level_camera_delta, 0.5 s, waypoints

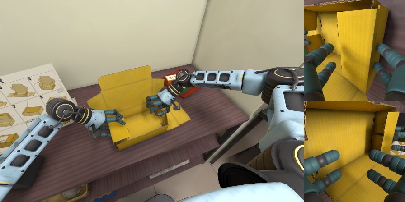R -1 490 378, -66 69 -30, -63 -73 -28, 40, tips 19 -28 113, 19 28 112, -19 28 113, -19 -29 113. L -165 487 301, 53 81 24, -74 58 -33, 71, tips 19 45 132, 19 -42 132, -19 -42 132, -19 43 132. Base. Camera 575, 0 74 68, 100 0 0

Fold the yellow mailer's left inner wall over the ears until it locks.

R498507499497499504499t500499501i500500500m500500500r500493502 L498516501495500511485t500493499i500508499m500508499r500491499 B500500500
